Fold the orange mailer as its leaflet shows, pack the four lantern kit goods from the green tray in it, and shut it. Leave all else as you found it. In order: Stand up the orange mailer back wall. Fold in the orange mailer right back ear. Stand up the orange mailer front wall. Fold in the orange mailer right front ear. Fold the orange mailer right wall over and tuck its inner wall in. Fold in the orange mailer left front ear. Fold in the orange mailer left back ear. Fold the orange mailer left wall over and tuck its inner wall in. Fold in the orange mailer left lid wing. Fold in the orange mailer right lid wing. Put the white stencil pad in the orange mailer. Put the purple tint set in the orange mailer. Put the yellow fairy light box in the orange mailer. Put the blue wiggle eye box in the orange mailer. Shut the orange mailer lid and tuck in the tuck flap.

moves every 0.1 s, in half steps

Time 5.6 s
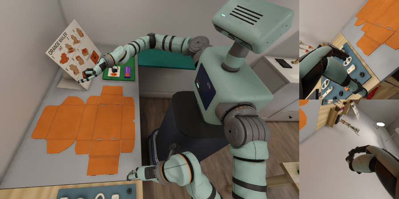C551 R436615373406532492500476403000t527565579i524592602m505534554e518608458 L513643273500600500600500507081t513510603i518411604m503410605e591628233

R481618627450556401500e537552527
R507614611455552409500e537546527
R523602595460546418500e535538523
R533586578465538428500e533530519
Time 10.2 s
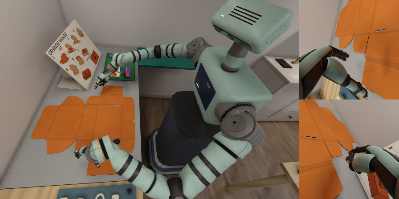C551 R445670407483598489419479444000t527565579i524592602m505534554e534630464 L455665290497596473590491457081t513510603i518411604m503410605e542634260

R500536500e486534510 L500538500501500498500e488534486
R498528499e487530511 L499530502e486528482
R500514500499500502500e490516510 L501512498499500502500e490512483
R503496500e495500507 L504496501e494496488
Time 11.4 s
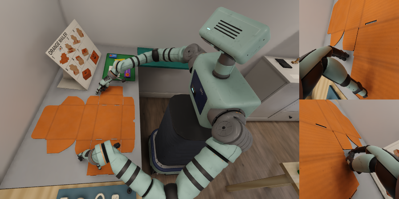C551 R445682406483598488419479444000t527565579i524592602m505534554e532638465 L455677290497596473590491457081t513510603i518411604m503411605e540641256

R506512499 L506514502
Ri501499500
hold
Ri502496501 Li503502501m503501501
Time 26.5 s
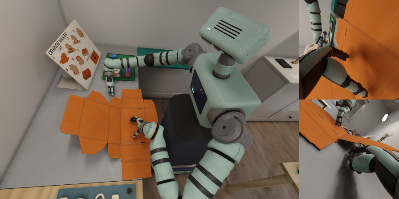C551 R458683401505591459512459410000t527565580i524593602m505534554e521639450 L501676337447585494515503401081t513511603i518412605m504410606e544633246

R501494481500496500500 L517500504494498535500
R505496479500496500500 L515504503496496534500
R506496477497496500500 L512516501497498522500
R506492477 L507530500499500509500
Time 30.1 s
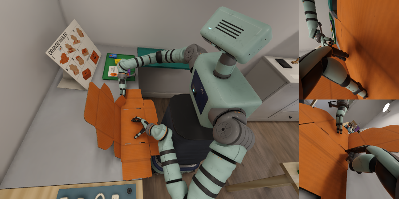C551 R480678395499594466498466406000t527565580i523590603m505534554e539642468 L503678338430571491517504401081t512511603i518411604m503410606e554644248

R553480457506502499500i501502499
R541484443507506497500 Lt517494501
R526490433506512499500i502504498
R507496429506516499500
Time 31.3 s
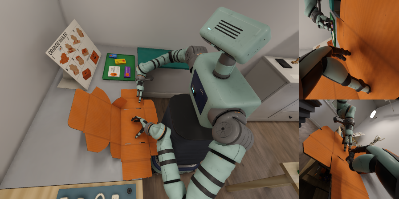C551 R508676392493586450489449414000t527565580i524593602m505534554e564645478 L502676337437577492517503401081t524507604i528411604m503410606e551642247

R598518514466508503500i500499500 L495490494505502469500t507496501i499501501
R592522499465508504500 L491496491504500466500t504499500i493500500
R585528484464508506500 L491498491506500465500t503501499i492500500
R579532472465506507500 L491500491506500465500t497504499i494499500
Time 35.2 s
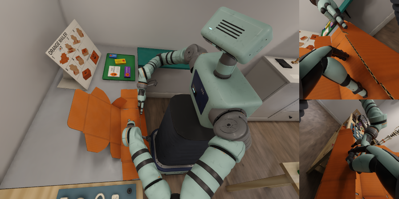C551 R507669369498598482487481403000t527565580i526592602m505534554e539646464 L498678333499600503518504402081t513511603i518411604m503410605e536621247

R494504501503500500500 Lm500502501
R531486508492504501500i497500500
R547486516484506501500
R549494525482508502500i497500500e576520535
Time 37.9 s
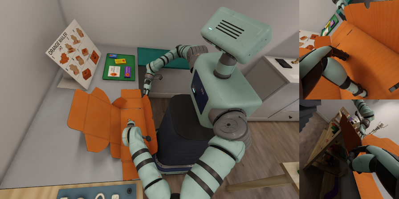C551 R515680402490594468474466409000t527565580i524592602m505534553e576636486 L498678333499600503518503402081t513510603i518411604m503410605e536621247

R437480478504474498500 Lm500504502
R443478467504470498500
R452480454504470501500i499501500 Lt501495501
R462482443503470502500
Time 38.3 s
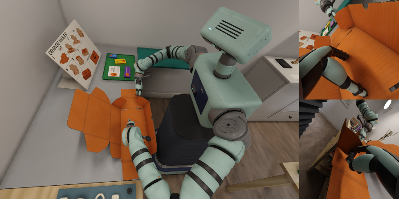C551 R502676395498595469495469405000t527565580i525591602m505534553e555638480 L498678333499600503518503402081t513510603i518411604m503410605e536621247

R478488438504472508500i499502500 Lt501494501m500504502
R496492433505474513500
R515498434502474518500
R522502449499478519500i499502499
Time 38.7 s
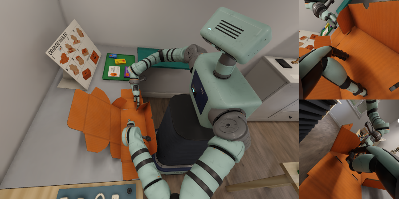C551 R501675381495596472519473406000t527565580i524592603m505534553e542642470 L498678333499600503518503402081t513509603i518411604m504409605e536621247

R499496504499498504500 Lt500496500m499505502
R473488559498518486500i500502499 Lt500497500
R478492573494526484500 Lm500506502
R499500563490528490500i501500500 Lt500496501m500506502
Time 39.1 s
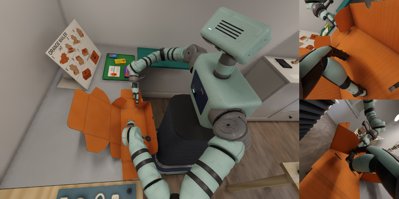C551 R498673388497595470510470405000t527565580i523594602m505534553e545639475 L498678333499600503518503402081t513510603i518411604m503410605e536621247

R520506548485530497500i501499500
R533510540484532501500e595516528
R538512537483532503500e604518520
R539512535482530504500
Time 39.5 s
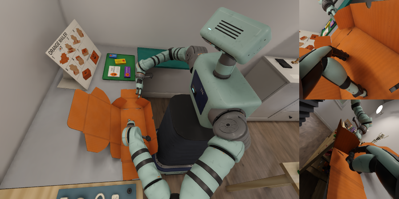C551 R504675398489591460487459410000t527565580i524593602m505534553e566641482 L498678333499600503518503402081t513510603i518411604m503410605e536621247

R538512537482530504500 Lm500505501
R536512536482530504500
R537512534483532503500
R537514534483532503500
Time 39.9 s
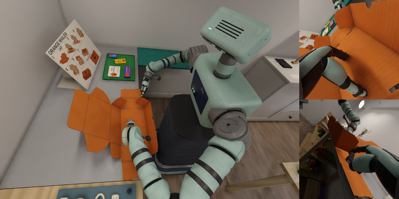C551 R512678406476584452468447422000t527565580i524593602m505534553e590644481 L498678333499600503518503402081t513510603i518411604m503410605e536621247

R537514534482530504500
R534514532484530506500
R527522524481528509500
R518528516481524513500
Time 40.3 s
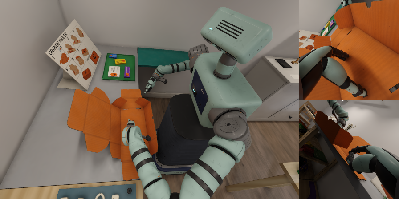C551 R519682412460576448455435439000t527565580i524593602m505534553e613649468 L498678333499600503518503402081t513510603i518411604m503410605e536621247

R509534504481522516500 Lm500505502
R502540497479520519500
R501542496478518521500
R499542494479518519500
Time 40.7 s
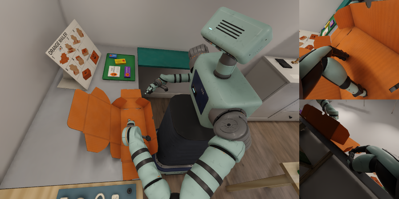C551 R520690413442560445458420458000t527565580i524593602m505534553e621660446 L498678333499600503518503402081t513510603i518411604m503410605e536621247

R490536493483516517500
R480528490486514512500
R463516486493508507500 Lm501506503
R453504486
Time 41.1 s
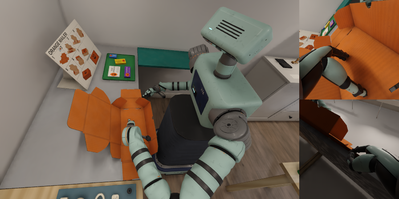C551 R515696410431547445463412471000t527565580i524593602m505534553e616666433 L498678333499600503518503402081t513510603i518411604m503410605e536621247

R469498492 Lt501496501
hold
R499498502 Lm500506502
Ri499500500
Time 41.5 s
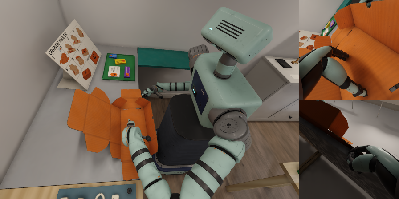C551 R511696410431547445463412471000t527565580i525592602m505534553e613668433 L498678333499600503518503402081t513510603i518411604m504410606e536621247

hold
R498482503502496497500 Lm500506501
R493450507507490490500e505482558
R487426508511484488500i498501500e498472589
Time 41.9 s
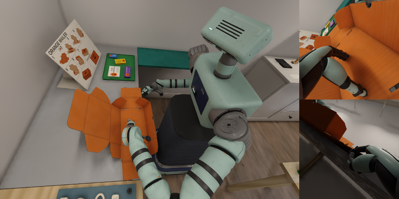C551 R510689411436552444461415465000t527565580i525590603m505534553e614666439 L498678333499600503518503402081t513510603i518411604m503410605e536621247

R485418504512480486500
R488424496513478485500i499502499
R488430489515476486500i499503499
R486434482516474487500i500503499
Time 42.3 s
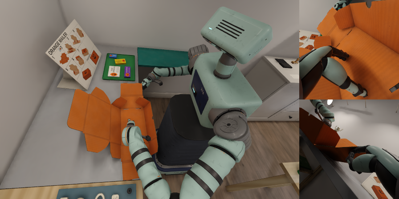C551 R507674409453565441460424449000t527565580i523592602m505534553e607657463 L498678333499600503518503402081t513510603i518411604m503410605e536621247

R480438476518472488500
R476444471518470488500i501502499
R473448466518470488500i501502499e381430570
R469452461519472491500e376432549
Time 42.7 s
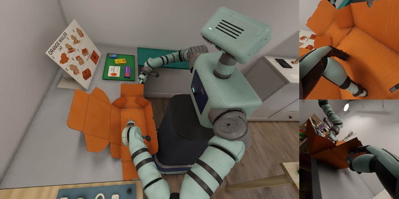C551 R502663402473577443467437430000t527565580i523592602m505534553e584642482 L498678333499600503518503402081t513510603i518411604m503410605e536621247

R467458457520472492500
R464462454520472492500i501502499
R462464453522472493500i501502499 Lm500506502
R462468451523474495500
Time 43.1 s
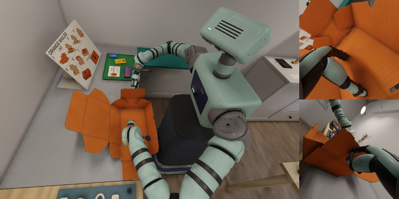C551 R495655393489587453481451415000t527565580i524592602m505534553e557630485 L498678333499600503518503402081t513510603i518411604m504410605e536621247

R461474448522474496500
R461478445522472496500
R459482444524472497500
R461486445524476500500 Lt500495500
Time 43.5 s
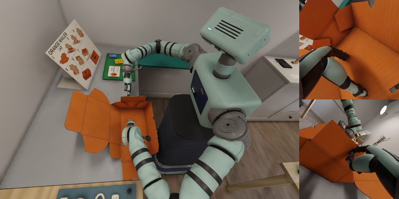C551 R486652381500595468499468405000t527565580i525593602m505534553e533626474 L498678333499600503518503402081t513510603i518411604m504410605e536621247

R470488449524480500500
R482492450523486502500 Lt500496500
R496502450522494503500 Lm500506503
R505514452520500502500i499501500
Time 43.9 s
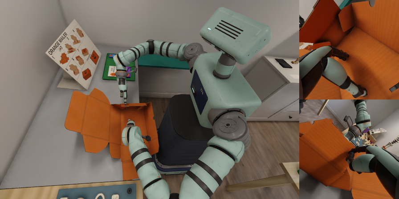C551 R483652371501599485508485401000t527565580i525592602m505534553e518621461 L498678333499600503518503402081t513509602i518411604m504410605e536621247

R507526459516502502500
R505526472509500501500 Lm500506502
R502512487504500501500
hold
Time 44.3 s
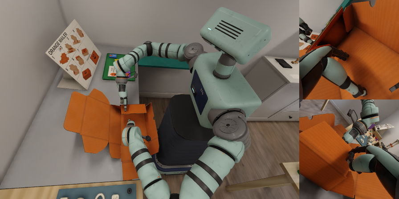C551 R484656366501600492508492401000t527565580i524593602m505534553e514621455 L498678333499600503518503402081t513509602i518411604m504410606e536621247

R500500500
hold
Lm500506501
Ri500501500
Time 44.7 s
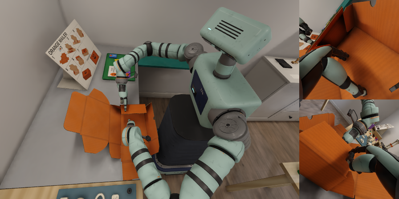C551 R484657366501600491508491401000t527565580i524593602m505534553e514621455 L498678333499600503518503402081t513509602i518411604m503410605e536621247

Lt500497501
hold
hold
Lm500506502
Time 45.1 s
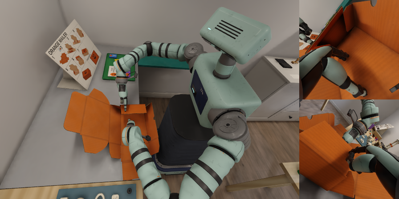C551 R484657366501600491508491401000t527565580i524594602m505534553e514621455 L498678333499600503518503402081t513509602i518411604m503411605e536621247

Ri501500500
hold
hold
hold
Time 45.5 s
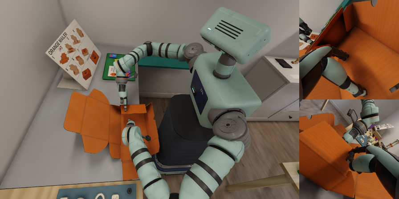C551 R484657366501600491507491401000t527565580i524593602m505534553e514621455 L498678333499600502518503402081t513509603i518411604m503410605e536621247

Ri500499499
L504514498
Ri500500499 L506486487497502498500
Ri500499500 L510446475496506499500
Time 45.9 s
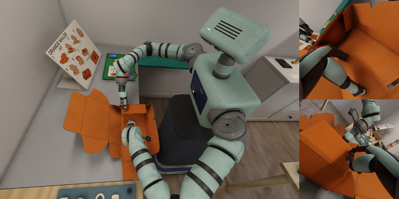C551 R483657366501600491507491401000t527565580i525594601m505534553e514621455 L499675331500600502517502401081t513507603i518411604m503415607e536620246

L516410482493512500500t500502500m500501500
Ri499497501 L525398493491522499500t500504500m500496499
Ri499497502 L528400503491528499500m500495499
Ri499499501 L527408507490530500500m500496499e479436512
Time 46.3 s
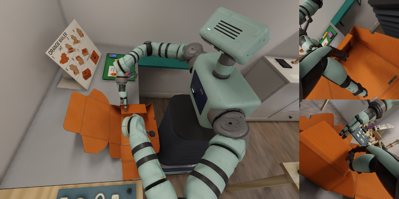C551 R484656366501600491508491401000t527565580i524593601m505534553e515621456 L503654330499600496500496400081t513510603i518411604m503412606e535606244

Ri499498501 L527434514489532502500
Ri499499501 L524462525489532502500
L524482532489534505500
L523492533488534506500
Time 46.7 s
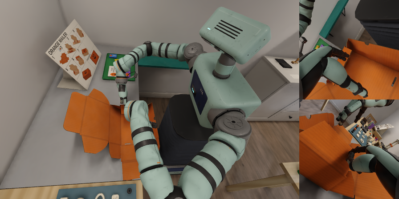C551 R483657366501600491508491401000t527565580i524593602m505534553e515621456 L508647335494599488475487404081t513511603i518411604m503410605e528598249

L522496535488534506500
L523496536491534506500
L523496536491532506500
L523496536490532507500
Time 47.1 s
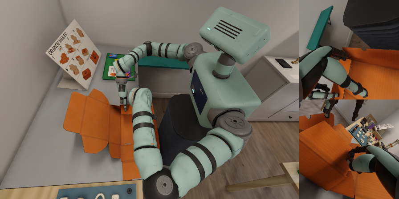C551 R483657366501600491508491401000t527565580i524593602m505534553e515621456 L512646343485597482452477415081t513511603i518411604m503410605e521597260

L523494536490534507500
L523496533491534506500
L523496533491534506500
L523496533490532507500
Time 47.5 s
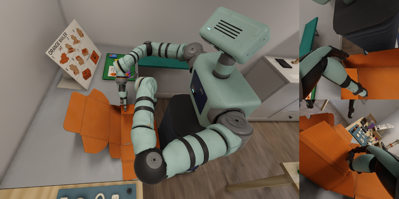C551 R483657366501600491508491401000t527565580i524593602m505534553e515621456 L517646351475595480433468432081t513511603i518411604m503410605e514595272

Ri499499500 L524496535490532507500
L524496535491534506500
L520502531491530506500
Ri499498500 L516512529492524504500
